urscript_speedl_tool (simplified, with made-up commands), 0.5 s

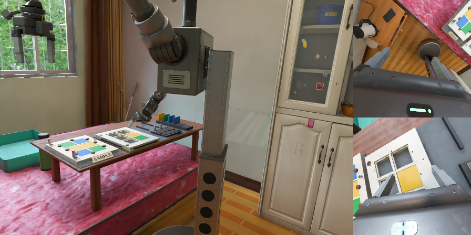R -254 464 1613, -52 75 41, 73 14 67, 98. L -450 26 810, 0 100 0, 29 0 96, 110. Base. Camera 1337, 1 24 97, 100 -5 0

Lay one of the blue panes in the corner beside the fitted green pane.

right: speedl(in_tool([0.118, 0.164, -0.006, 0.02, 0.02, 1.34]), a=5)
right: rq_move(28)
left: speedl(in_tool([0.000, 0.000, 0.000, 0.00, 0.00, 0.00]), a=5)
left: rq_move(0)
set_base([0.000, 0.000, 0.000])
